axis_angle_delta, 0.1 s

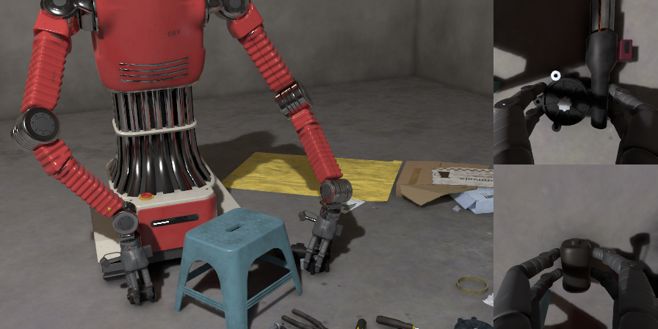R 395 -134 28, 0 7 -100, -99 -10 0, 42, tips 18 -29 146, 18 29 147, -18 30 147, -18 -29 146. L 391 411 24, -12 -22 -97, -78 63 -5, 92, tips 19 56 147, 18 -52 147, -18 -53 147, -18 52 147. Camera 1903 -240 899, -91 26 -32, 29 96 -4

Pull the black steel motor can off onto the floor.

right position: -0.1 0.0 -0.1; gripper: 4.3; thumb: 0.0 -0.1 0.0; index: 0.0 0.1 0.0; middle: 0.0 0.1 0.0; ring: 0.0 -0.1 0.0
left position: 0.0 0.0 0.0; rotation: 0.22 0.97 0.10 0.3; gripper: 9.4; thumb: 0.0 0.1 0.0; index: 0.0 -0.1 0.1; middle: 0.0 -0.1 -0.1
